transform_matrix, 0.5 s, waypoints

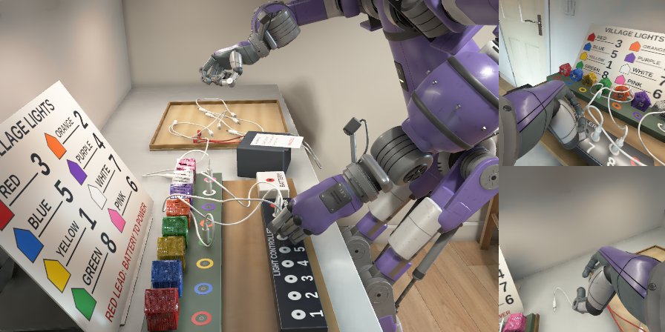R 497 -2 187, 41 58 -71, 82 -58 0, 12, tips 17 28 106, 18 67 108, 6 43 74, -10 41 66. L 387 455 65, 51 -46 -73, -69 -72 -2, 1, tips 19 -35 106, 19 -56 108, 7 -45 63, -10 -44 56. Base. Camera 463 1116 465, -4 -92 -40, -100 5 -1
right matrix: 0.407 0.818 0.406 0.497 0.578 -0.575 0.579 -0.002 0.707 -0.001 -0.707 0.187; gripper: 0.012; thumb: 0.017 0.028 0.106; index: 0.018 0.067 0.108; middle: 0.006 0.043 0.074; ring: -0.010 0.041 0.066
left matrix: 0.514 -0.693 0.505 0.387 -0.517 -0.720 -0.462 0.455 0.684 -0.024 -0.729 0.065; gripper: 0.001; thumb: 0.019 -0.035 0.106; index: 0.019 -0.056 0.108; middle: 0.007 -0.045 0.063; ring: -0.010 -0.044 0.056
base: 0.000 0.000 0.000

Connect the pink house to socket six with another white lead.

right matrix: 0.407 0.818 0.406 0.497 0.579 -0.575 0.578 -0.002 0.707 -0.001 -0.708 0.187; thumb: 0.017 0.028 0.105; index: 0.017 0.067 0.108; ring: -0.010 0.041 0.065
left matrix: 0.520 -0.694 0.498 0.386 -0.517 -0.720 -0.462 0.453 0.680 -0.017 -0.733 0.056; gripper: 0.000; thumb: 0.019 -0.054 0.094; index: 0.023 -0.035 0.092
